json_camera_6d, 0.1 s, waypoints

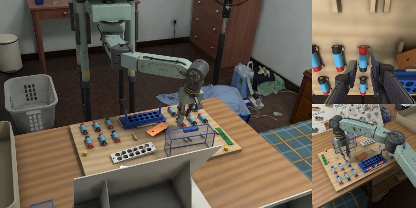R 121 46 1362, -15 69 71, -92 17 -35, 23. Base. Camera 833, 4 -85 -53
{"arm": {"position": [0.121, 0.046, 1.362], "rotation": [0.363, 0.704, -0.610, -0.920, 0.169, -0.353], "gripper": 0.023}, "base": [0.000, 0.000, 0.000]}

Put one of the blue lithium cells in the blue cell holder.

{"arm": {"position": [0.120, 0.063, 1.373], "rotation": [0.362, 0.704, -0.611, -0.921, 0.169, -0.352], "gripper": 0.023}, "base": [0.000, 0.000, 0.000]}
